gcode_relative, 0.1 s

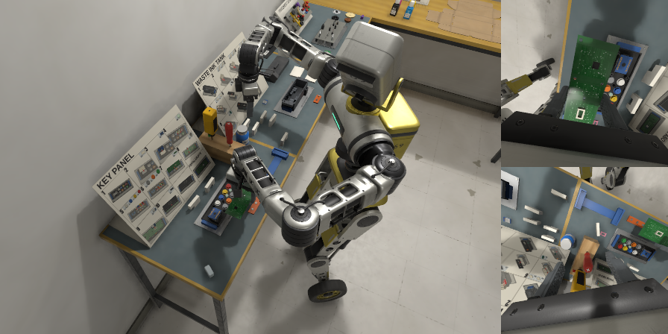R 359 -200 1132, 1 0 -100, 1 100 0, 76. L 414 74 972, 0 0 -100, 81 -58 0, 57. Base. Camera 519 721 1960, -12 -61 -78, -99 16 2

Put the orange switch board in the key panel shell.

T1 G91 G1 X0.0 Y0.1 Z0.0 A-0.5 B0.1 C0.0 S76.2
T2 G91 G1 X5.4 Y-4.0 Z-5.0 A0.0 B0.0 C0.0 S51.5
